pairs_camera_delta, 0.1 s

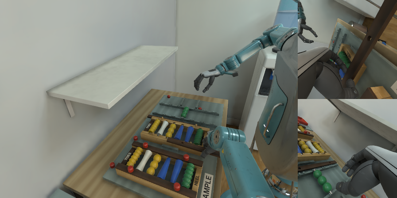R 306 -58 952, -34 89 31, -94 -30 -17, 27, tips 16 26 125, 22 68 126, 4 68 126. L 219 210 663, -34 70 63, -44 47 -77, 10, tips 18 -29 107, 18 -64 108, 6 -44 63. Base. Camera 618, -6 -86 -50

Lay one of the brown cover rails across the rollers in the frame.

R: position x=+0 y=+0 z=+0 grip=+1 thumb thumb_x=+0 thumb_y=+0 thumb_z=+0 index index_x=+0 index_y=+0 index_z=+0 middle middle_x=+0 middle_y=+0 middle_z=+0 | L: position x=-36 y=-19 z=+24 rotation rx=+0.0 ry=-0.5 rz=-0.3 grip=-10 thumb thumb_x=+0 thumb_y=-7 thumb_z=-3 index index_x=+1 index_y=+8 index_z=-4 middle middle_x=+0 middle_y=-1 middle_z=+0 | base forward=+0 left=+0 turn_left=+0.0
